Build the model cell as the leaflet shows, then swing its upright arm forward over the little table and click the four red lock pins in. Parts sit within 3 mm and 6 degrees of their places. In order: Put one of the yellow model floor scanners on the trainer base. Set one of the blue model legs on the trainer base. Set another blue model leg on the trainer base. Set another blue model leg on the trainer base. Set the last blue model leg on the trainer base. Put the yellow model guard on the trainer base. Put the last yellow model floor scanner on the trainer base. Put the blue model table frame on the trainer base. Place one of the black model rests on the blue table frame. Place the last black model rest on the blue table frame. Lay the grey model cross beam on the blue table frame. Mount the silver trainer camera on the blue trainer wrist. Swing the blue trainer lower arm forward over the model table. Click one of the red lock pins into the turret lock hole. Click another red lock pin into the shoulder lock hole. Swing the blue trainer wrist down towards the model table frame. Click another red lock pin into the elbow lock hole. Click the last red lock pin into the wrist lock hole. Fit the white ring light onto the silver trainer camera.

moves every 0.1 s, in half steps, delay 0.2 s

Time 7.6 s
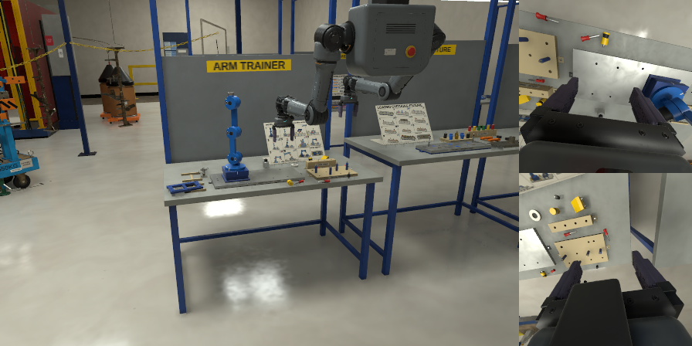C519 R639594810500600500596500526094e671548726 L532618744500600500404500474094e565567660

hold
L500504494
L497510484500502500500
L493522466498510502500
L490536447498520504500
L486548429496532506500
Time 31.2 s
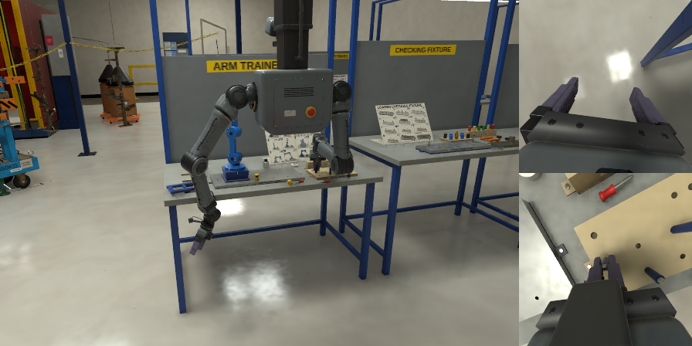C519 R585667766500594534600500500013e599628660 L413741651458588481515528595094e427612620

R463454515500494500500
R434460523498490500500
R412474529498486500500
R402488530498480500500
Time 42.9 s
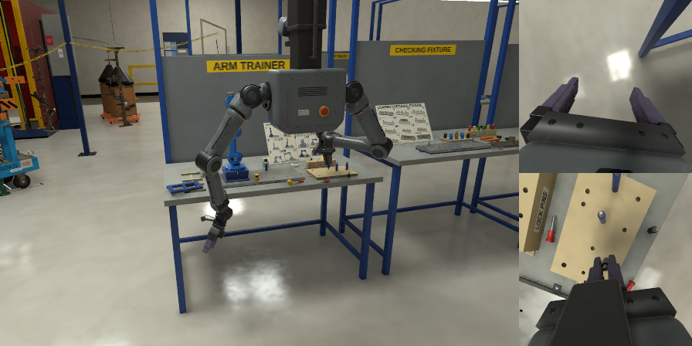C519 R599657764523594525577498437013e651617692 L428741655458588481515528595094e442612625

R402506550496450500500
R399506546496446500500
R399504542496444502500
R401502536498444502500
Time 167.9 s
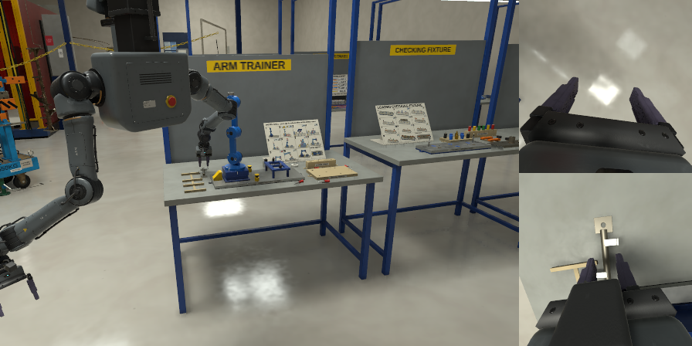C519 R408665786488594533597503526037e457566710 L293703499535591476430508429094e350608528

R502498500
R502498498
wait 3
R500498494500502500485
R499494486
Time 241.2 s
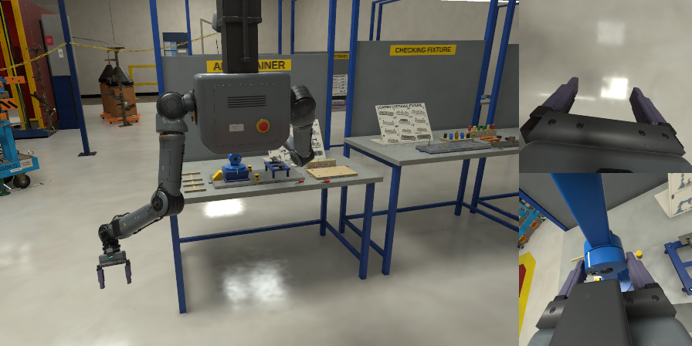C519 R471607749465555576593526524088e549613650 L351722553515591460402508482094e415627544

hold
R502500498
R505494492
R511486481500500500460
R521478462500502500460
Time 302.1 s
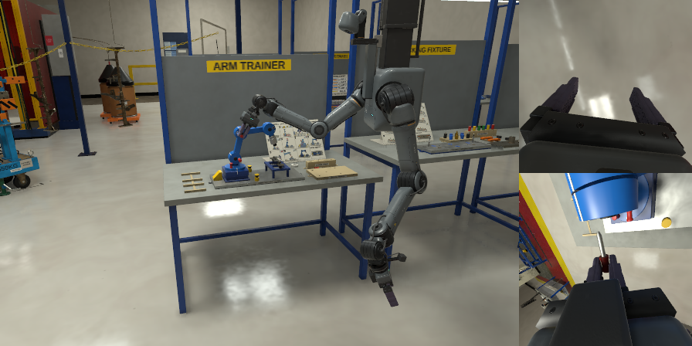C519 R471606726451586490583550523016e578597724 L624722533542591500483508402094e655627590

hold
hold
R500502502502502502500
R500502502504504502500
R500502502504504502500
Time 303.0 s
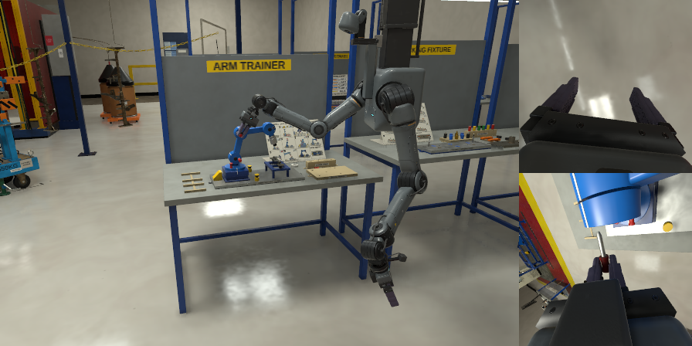C519 R470606727449586494583551522016e579597726 L625722533542591500483508402094e655627590

R494498523
R494500523
R496500524
R496498524500502500500
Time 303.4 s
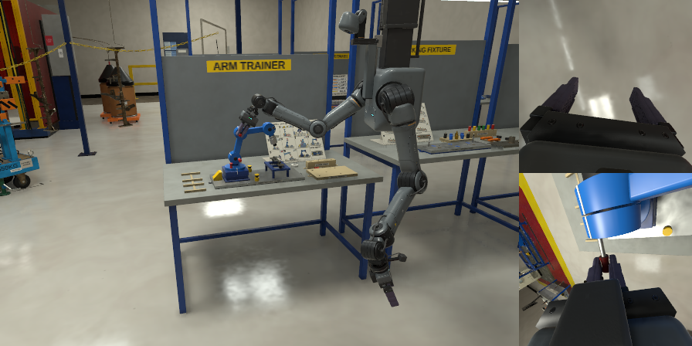C519 R469606731449586494583551521016e578597727 L625722533542591500483508402094e655627590

R496498526
R496500528
R496500530
R495500535502504502500
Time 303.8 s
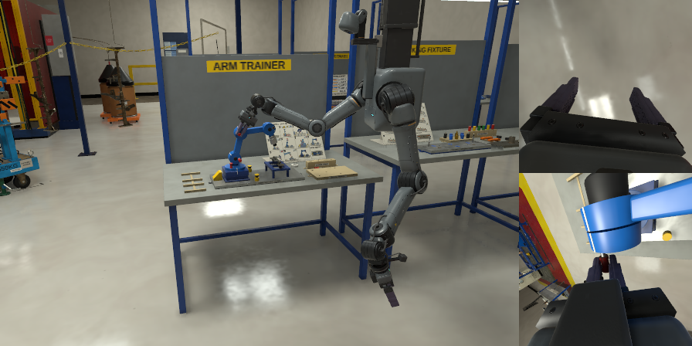C519 R468606735449586493583551521016e577595729 L625722533542591500483508402094e655627590

R497498532
hold
hold
hold
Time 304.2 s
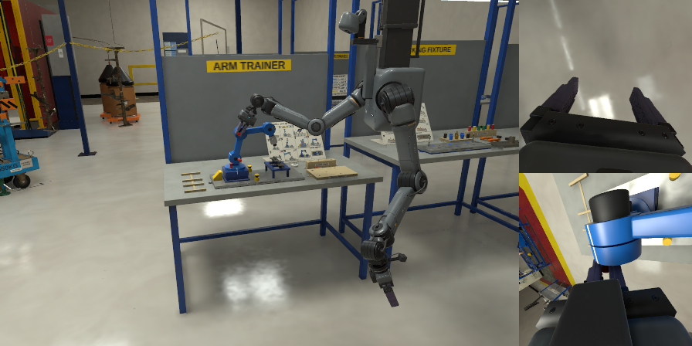C519 R467606739448585494583552521016e577594730 L624722533542591500483508402094e655627590

hold
R503498510
R502498506502502500500
R502498502500500500500
R502498498500500500518
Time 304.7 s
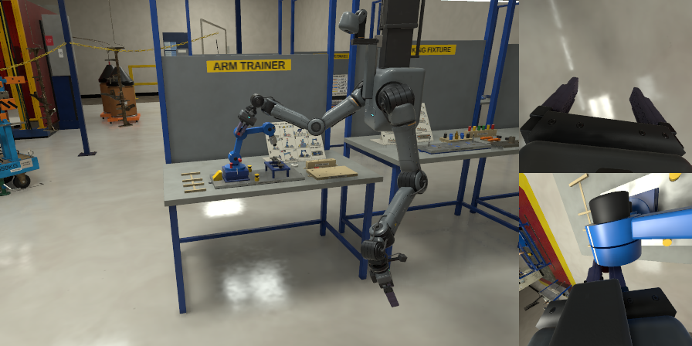C519 R467606739448585494583552521016e577595730 L624722533542591500483508402094e655627590

R502498498500500500500
hold
hold
hold
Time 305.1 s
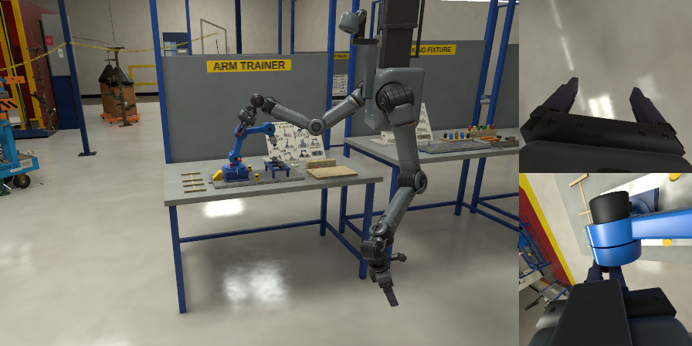C519 R467606739448585494583552521016e577595730 L624722533542591500483508402094e655627590

hold
R502500500
R506490500
R514480501500500500491
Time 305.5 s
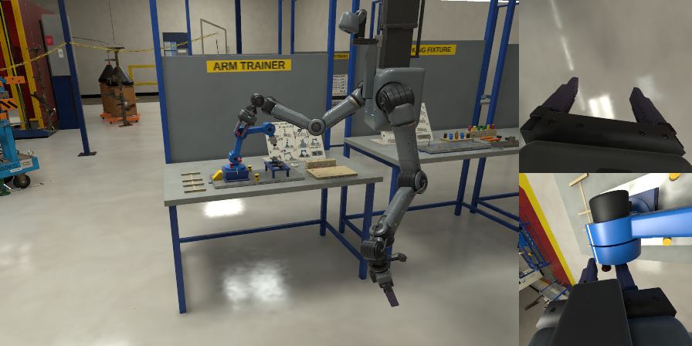C519 R468606738448585494583552521034e577595730 L625722533542591500483508402094e655627590

R530464504500502502500
R548460504500508504500
R567482505501522514500
R579516506500536524500
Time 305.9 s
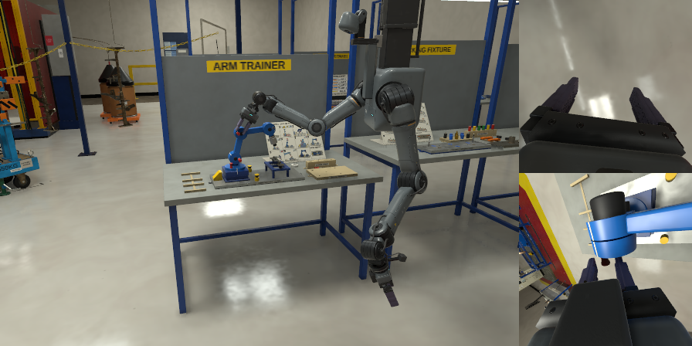C519 R473600739447585494582553520027e579598727 L624722533542591500483508402094e655627590

R581536506498542530500
R573542504497542532500
R566544501496536530500
R560542499496526524500e597512631
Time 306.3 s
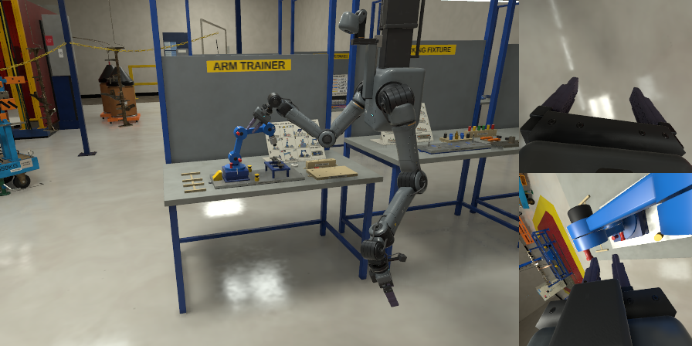C519 R489603740433573510574568499025e602617738 L625722533542591500483508402094e655627590

R544534498497514514500e563496589
R526522498e535498539
R512510495e515502509
Re504502500
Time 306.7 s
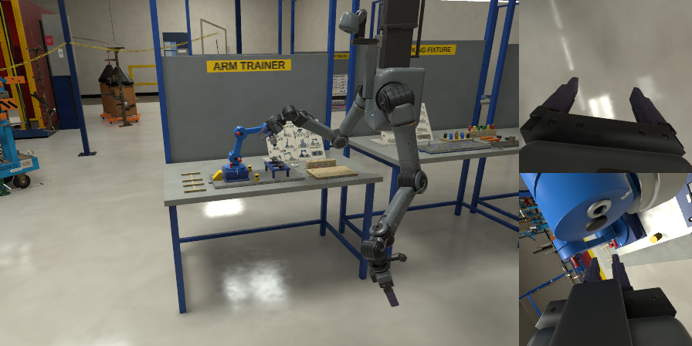C519 R500611740425563521561578486025e617618758 L625722533543591501483508402094e655627590

hold
hold
hold
hold
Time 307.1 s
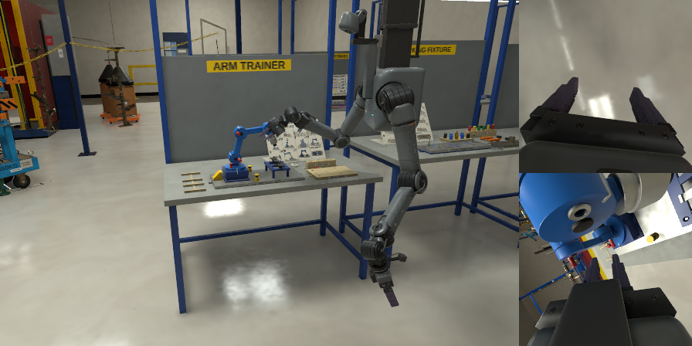C519 R501612740425563521561578486025e618618758 L624722533542591500483508402094e655627590

R498500502
hold
hold
hold
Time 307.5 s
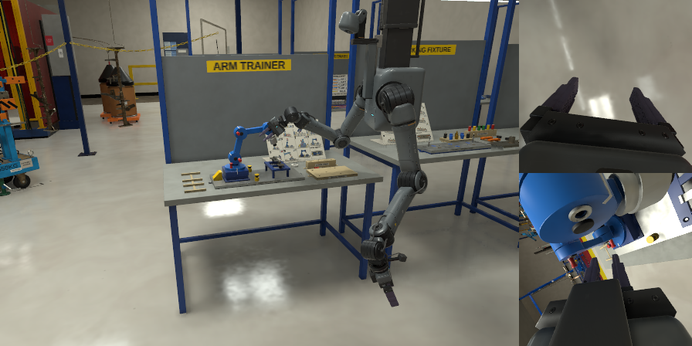C519 R501612740425563521561578486025e617618758 L624722533542591500483508402094e655627590

B496499500
B485495499
B470490498
B458486498
B453484498
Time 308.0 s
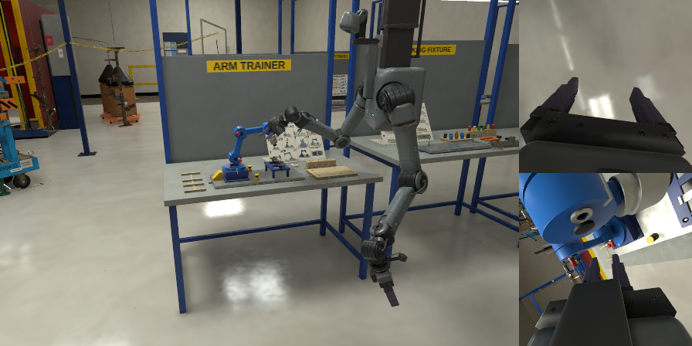C519 R504611741425563521561578485025e624618760 L627721534542591500483508402094e661627591

B455485498
B465489498
B480494499
hold
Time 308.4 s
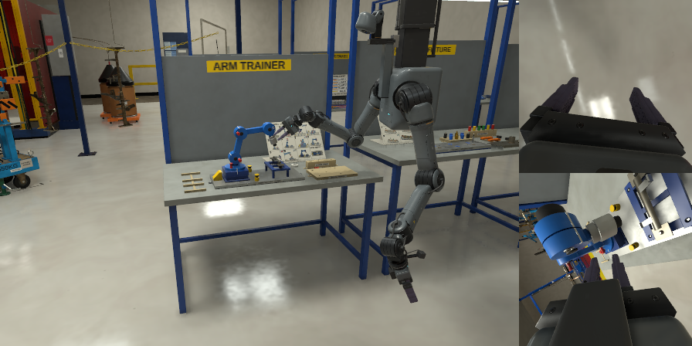C519 R527612748425563521561578485025e644618765 L649722540543590500483508402094e680627596

hold
hold
hold
hold
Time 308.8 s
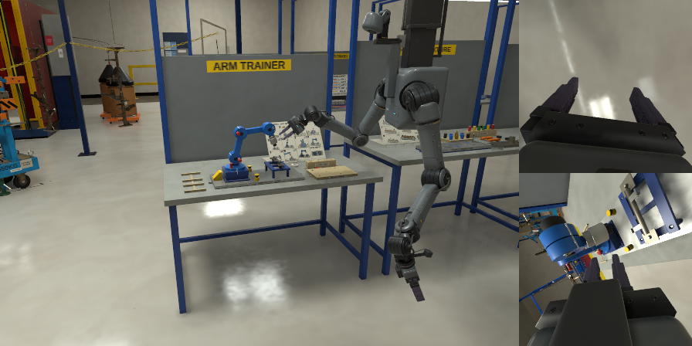C519 R529611748425563521561578485025e646618765 L650722540542591500482508402094e682627596

hold
hold
hold
hold
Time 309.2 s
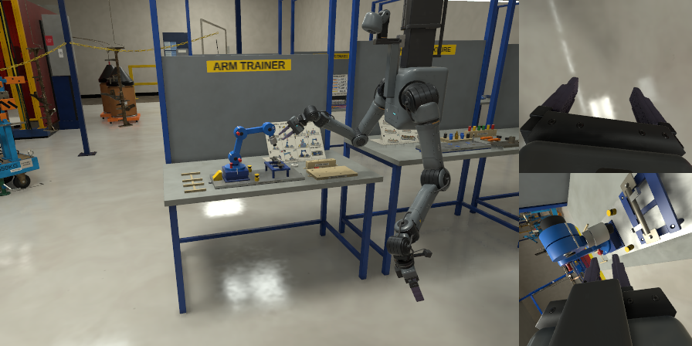C519 R529612748425563521561578485025e645618765 L651722540542591500482508402094e682627596

R509506507
R517514515498502498500
R536530527494508494500
R551542538487512489500
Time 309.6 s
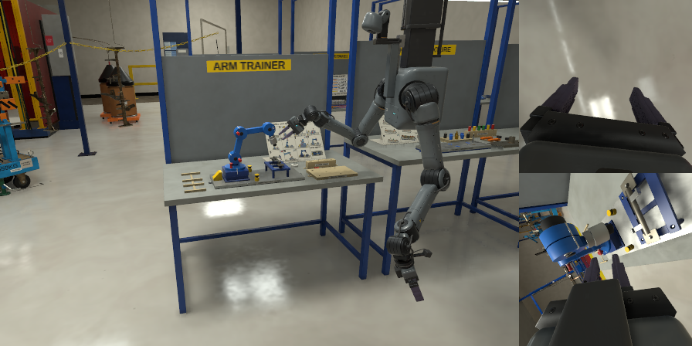C519 R530612749425563521561578485025e648619765 L650722540542591500482508402094e682627596

R564552547483518485500
R570558553478524482500
R573558556478528478500
R573560556478532476500
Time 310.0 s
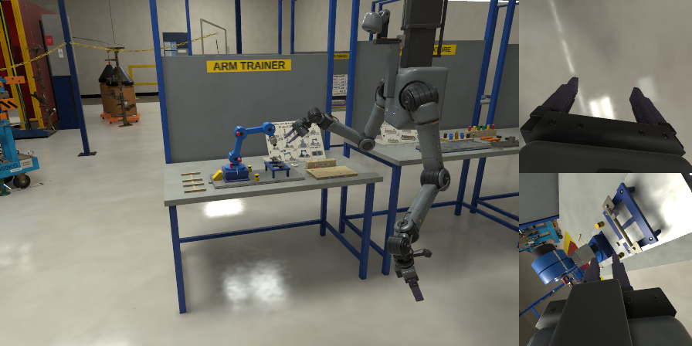C519 R542622758434572522565569470025e659626753 L651722540542591500482508402094e682627596

R573560556478536474500
R575560556478538474500
R575560556480540474500
R575560556484540473500
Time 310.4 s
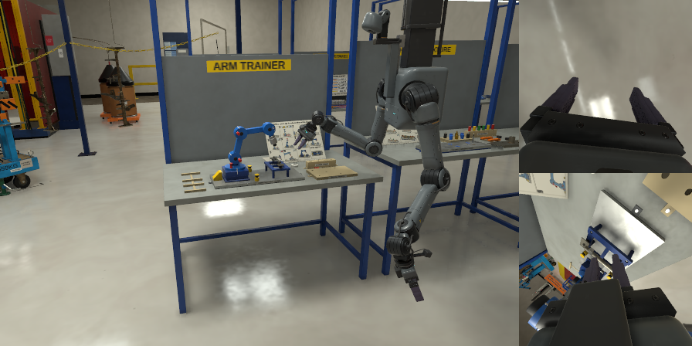C519 R556634769451584522566552447025e663628745 L651722540542591500482508402094e682627596

R573560556486540473500e513500513
R573562554488540475500e513498513
R570564551490536477500
R566564549492532479500
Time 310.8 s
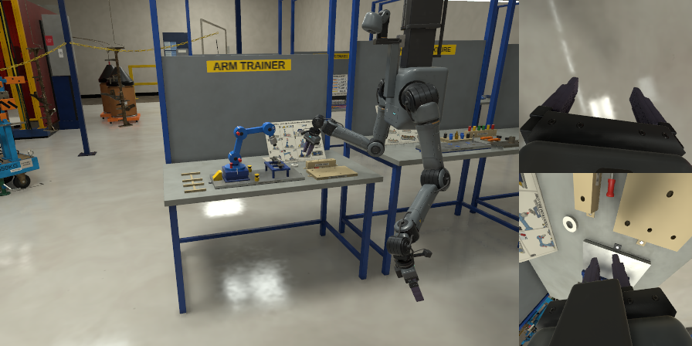C519 R574649783478595520552529420025e667629746 L651722540542591500482508402094e682627596

R554564544497526482500
R541562537499520486500
R524548524499512492500
R511530513500506496500
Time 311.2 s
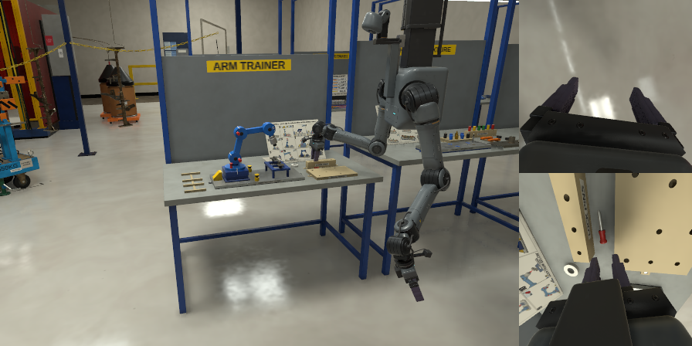C519 R587663793497598519536519409025e671628750 L651722540542591500482508402094e682627596

R504514504
hold
hold
R498506502500498500500
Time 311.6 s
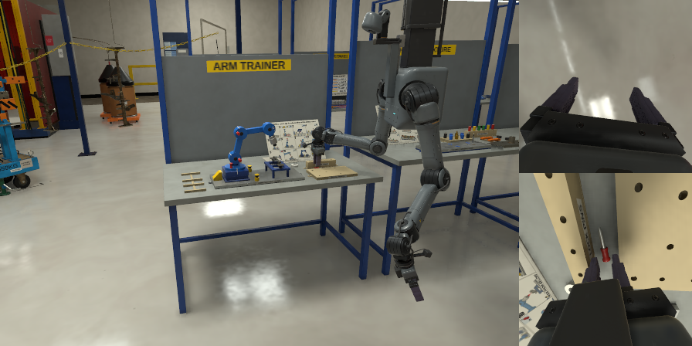C519 R590669796501598518533517407025e672628750 L651722540542591500482508402094e682627596

R498516502
R500526504500498500500
R502532504500496500500
R500528504
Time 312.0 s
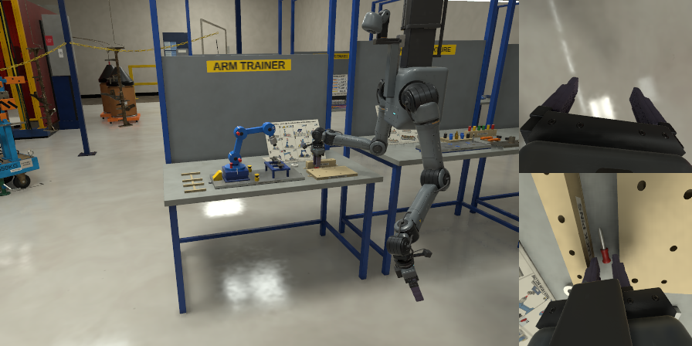C519 R590671796501598518534517407025e672628750 L651722540542591500482508402094e682627596

R500520504
R500510502
hold
R500502500500500500475
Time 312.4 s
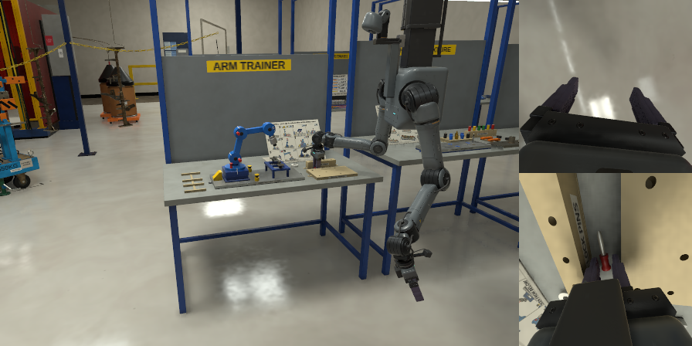C519 R590677797500598518535517408025e672628749 L651722540542591500482508402094e682627596

hold
hold
hold
hold
hold
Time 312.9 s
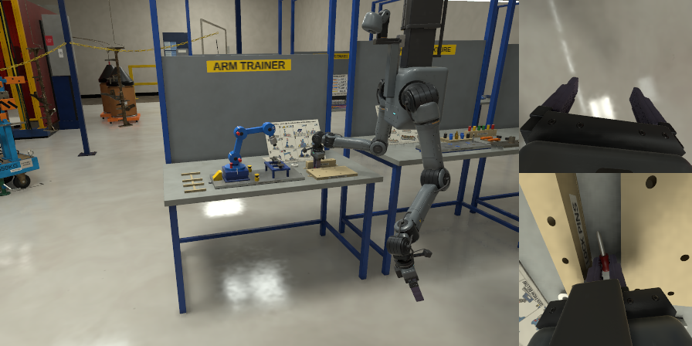C519 R590677797500598518535517408016e672628749 L651722540542591500482508402094e682627596

R500488500
R496474498
R481462483502494506500
R461454463505486516500
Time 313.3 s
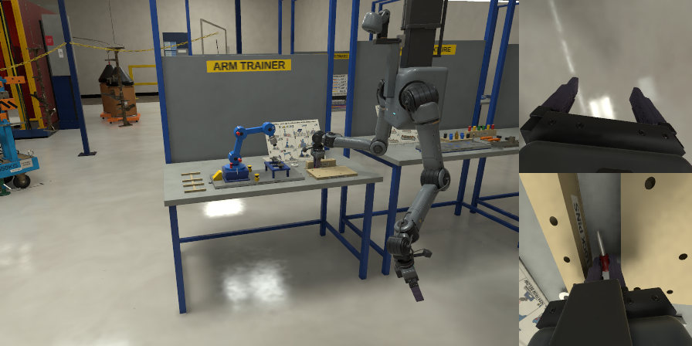C519 R590674797500598518535517408016e672628750 L651722540542591500482508402094e682627596

R441460445508476527500
R426470434511468537500
R424470430515466541500
R426464434517466543500
